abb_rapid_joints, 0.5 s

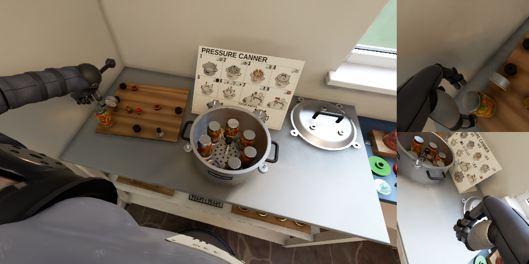R joints 8 63 3 112 87 -77 -29, 449 -350 284, -1 1 -100, 64 76 0, 0, tips 14 42 123, 23 49 125, 6 50 125, -10 42 60, -21 40 54. L joints 16 80 -41 91 41 -73 107, 410 629 141, 0 -1 -100, -8 -100 1, 58, tips 15 -10 124, 23 -83 125, 6 -84 125, -10 -40 66, -21 -39 59. Torso joints 886. Base. Head 25 57. Camera 114 30 725, 50 23 -84, 43 -91 0
T_ROB_R: MoveAbsJ [7.9,63.3,2.6,111.6,87.1,-77.2,-29.3], vmax, fine, tool0;
T_ROB_R: g_MoveTo 0.0;
T_ROB_R: Set_thumb [13.9,41.8,122.9];
T_ROB_R: Set_index [23.4,49.5,125.5];
T_ROB_R: Set_middle [5.5,50.2,125.2];
T_ROB_R: Set_ring [-9.6,41.7,60.1];
T_ROB_R: Set_little [-21.2,40.4,54.3];
T_ROB_L: MoveAbsJ [16.1,80.2,-40.5,91.1,40.8,-73.2,107.3], vmax, fine, tool0;
T_ROB_L: g_MoveTo 58.1;
T_ROB_L: Set_thumb [15.3,-10.3,124.5];
T_ROB_L: Set_index [23.3,-83.1,125.3];
T_ROB_L: Set_middle [5.9,-83.5,125.3];
T_ROB_L: Set_ring [-10.2,-39.8,66.1];
T_ROB_L: Set_little [-21.3,-39.1,59.5];
Set_torso [886.3];
Set_base [0.0,0.0,0.0];
Set_head [25.2,56.7];

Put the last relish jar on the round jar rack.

T_ROB_R: MoveAbsJ [8.1,63.4,2.5,111.6,87.1,-77.3,-29.3], vmax, fine, tool0;
T_ROB_R: g_MoveTo 0.1;
T_ROB_R: Set_thumb [14.3,44.3,121.6];
T_ROB_R: Set_index [22.9,47.6,125.2];
T_ROB_R: Set_middle [6.2,47.9,124.0];
T_ROB_R: Set_ring [-9.7,41.8,60.2];
T_ROB_R: Set_little [-20.9,40.4,54.3];
T_ROB_L: MoveAbsJ [18.7,79.5,-44.2,89.3,40.5,-72.4,108.5], vmax, fine, tool0;
T_ROB_L: g_MoveTo 58.3;
T_ROB_L: Set_thumb [15.5,-10.5,124.5];
T_ROB_L: Set_index [23.3,-83.3,125.3];
T_ROB_L: Set_middle [5.9,-83.6,125.3];
T_ROB_L: Set_ring [-10.3,-40.5,65.3];
T_ROB_L: Set_little [-21.0,-39.0,59.5];
